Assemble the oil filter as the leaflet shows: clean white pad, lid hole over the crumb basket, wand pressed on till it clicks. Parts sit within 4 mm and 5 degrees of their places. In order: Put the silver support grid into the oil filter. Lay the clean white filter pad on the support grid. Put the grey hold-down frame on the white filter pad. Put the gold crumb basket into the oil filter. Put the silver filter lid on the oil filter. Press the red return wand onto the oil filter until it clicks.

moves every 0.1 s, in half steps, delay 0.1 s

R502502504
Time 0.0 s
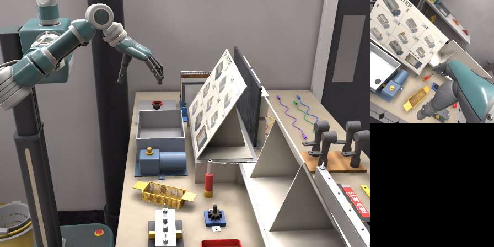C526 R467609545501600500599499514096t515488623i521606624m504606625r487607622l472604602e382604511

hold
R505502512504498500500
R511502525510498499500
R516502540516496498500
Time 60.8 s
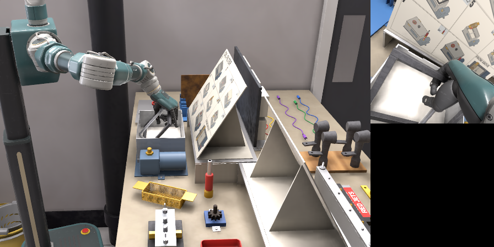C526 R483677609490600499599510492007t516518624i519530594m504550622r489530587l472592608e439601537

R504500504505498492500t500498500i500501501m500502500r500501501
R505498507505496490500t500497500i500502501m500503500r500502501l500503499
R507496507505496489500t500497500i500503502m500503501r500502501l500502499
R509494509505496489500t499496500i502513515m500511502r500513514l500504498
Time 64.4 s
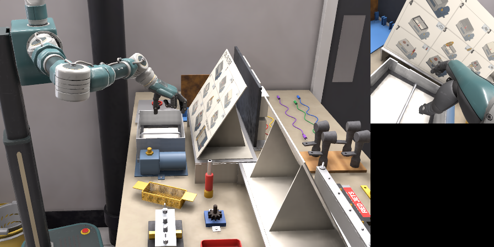C526 R485662599506600507599493510077t515502624i524592625m506595625r490540567l479539560e415608521

R498522405496464500500t500514500i500488500m500488500e377554463
R498522405496464500500t500515500i500488500m500488500e388548474
R498522407496462500500t500512500i500488500m500488500e405534484
R498522403496462500500t500509500i500488500m500488500e419526489
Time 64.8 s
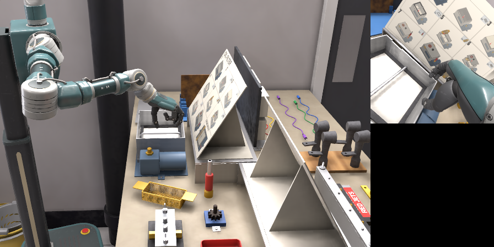C526 R484666578504600507593494535046t515518624i524577625m506580625r490540566l479539560e396615515

R498522403496464500500t500507500i500495500m500489500e436524495
R496522403494464499500t500502500i500496500m500495500e452524499
R496522405494462499500t500503500m500496500
R496522405496462500500t501506498i499494499m500497499r500500499l500500499
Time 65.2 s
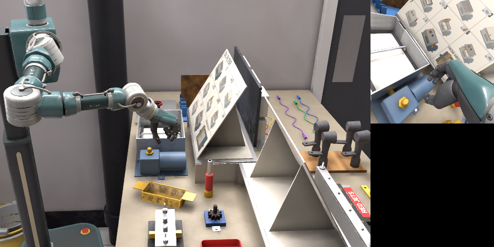C526 R483670557502600505580495559029t515525624i524569626m506569625r490540566l479539560e388619515

R498522405496462502500t500501500i500499500m500498500
R498522405496462502500t501508498i499496499m500496499
R498522407496462500500t499498501i500502501m500500501e512510503
R496522407494464499500i500502500l500500501
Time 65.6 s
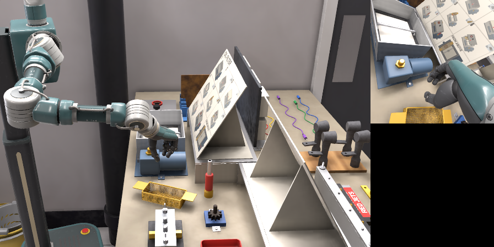C526 R482674535501600504561497579020t516530623i523565625m506566625r490540566l479539559e392619515

R496522405494464501500
R497526413496464502500m500501500
R500536442496472500500t500499500
R501540472496484500500
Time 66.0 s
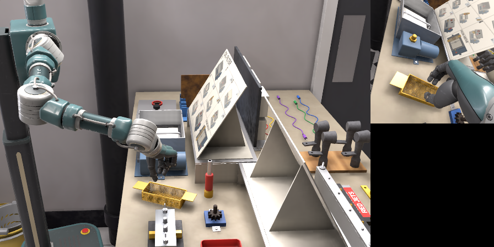C526 R482679516500600502539498592025t515527624i523567625m506567625r490540566l478539560e403615517

R501528490
R502510498498498500500
hold
R502502502
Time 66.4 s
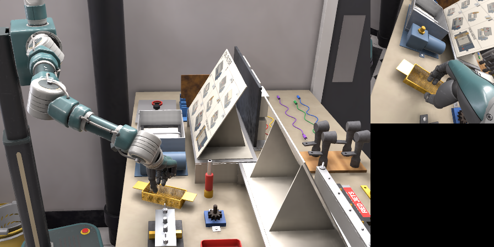C526 R481684514500600501534499594026t515526624i523567625m506567625r490540566l478539560e406614517

hold
hold
R502502502
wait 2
R510532503e518484502
R516558502498498502500e547472513
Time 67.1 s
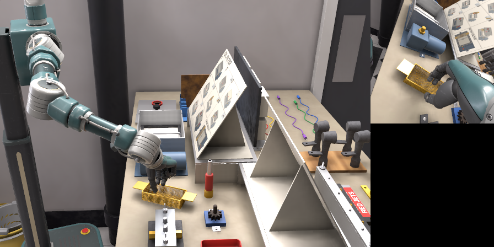C526 R482686514500600501534499594026t515526624i523567625m506567625r490540566l478539560e407612518

R514566502
R508554501498500500500
R502532498
R500512500
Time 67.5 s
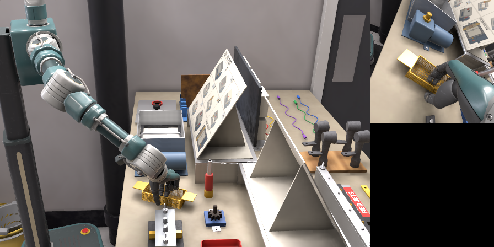C526 R484697514499600500534500594026t515526624i523567625m506567625r490540566l478539560e418609522

hold
hold
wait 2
Rt500505500i500496500m500495500
hold
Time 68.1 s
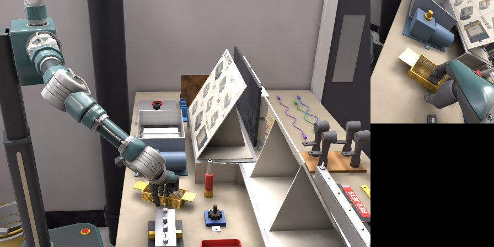C526 R483697514500600500534500594025t515527624i523567625m506566625r490540566l478539560e418609522

Rt500505500i500496500m500495500
Rt500504500i500496500m500495500
Rt500504500i500496500m500495500
Rt500504500i500496500m500495500
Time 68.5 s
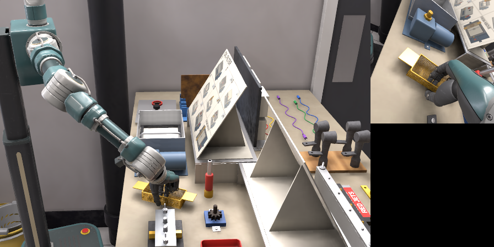C526 R483697514500600500534500594014t515532624i523562625m506560625r490540566l478539560e418609522

Rt500504500i500496500m500495500
Rt500505500i500496500m500495500
Rt500505500i500495500m500494500
Rt500505500i500495500
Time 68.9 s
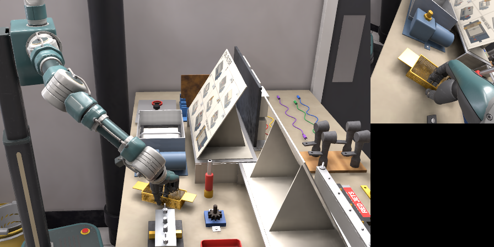C526 R483697514500600500534500594003t515537625i524557625m506555626r490540566l478539560e418609522

Rt500500499i500495500m500499499
Rt500503499i500499500m500498499
Rt501509497i499498498m500495497l500500499
Rt501515496i499497498m499493497r500500497l501500497
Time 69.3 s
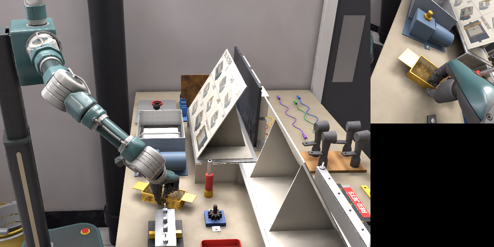C526 R483697514500600500534500594001t515538625i524554626m506553626r490540566l478539560e418609522

Rt502516494i499495497m499492496
Rt501515495i499494498r500500497
R504486502r500500497l501500497
R504458502500498500500
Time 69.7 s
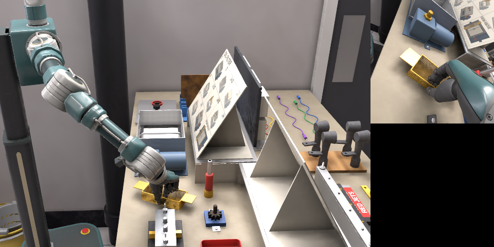C526 R483696514500600500534500594000t515540624i524554625m506553626r490540562l479539556e417609522

R500428504502498500500m499491496r500500497e446506476
R500406504502496498500t501513495i498493497r500501497l500500498
R500400514502494498500
R501404530504494500500i498492497r500501497l500500498
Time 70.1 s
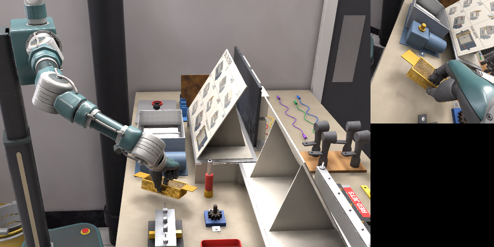C526 R483680514501600501532499595000t515541624i523555625m506553626r490540559l479539554e407611518

R500420554504492502500e463500488
R499446580506490501500
R497470600506488501500r500501499l500501499
R497484606506490499500
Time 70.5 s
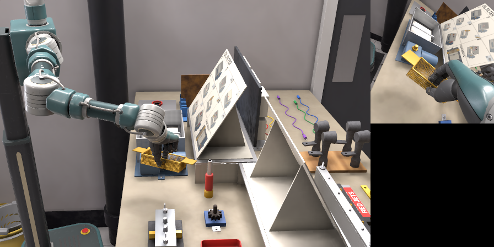C526 R482665527500600504525496597000t515541624i523555625m505553626r490541557l479539552e402611516

R496496608506490499500
R496500608506490499500r499501499l500501499
R496500608506490501500
R496498608506490501500
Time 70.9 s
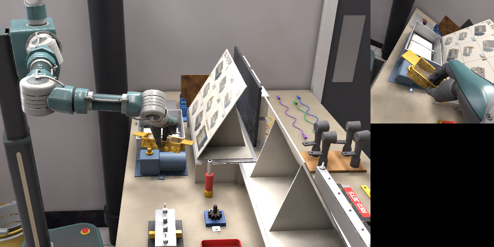C526 R481664550500600507518493598000t515540624i523555625m505553626r490542556l478541551e402610516

R496498608506488499500
R496498608506490499500
R496498608506490499500
R496498608506490499500
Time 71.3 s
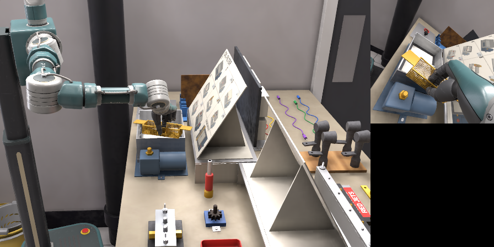C526 R479663576500599511509489599000t515540624i523555625m505553626r490542556l478541551e408609518

R496498608506490499500
R496498608506490499500
R496500608506490499500t500513495r500501500l500501500
R496500608506490499500
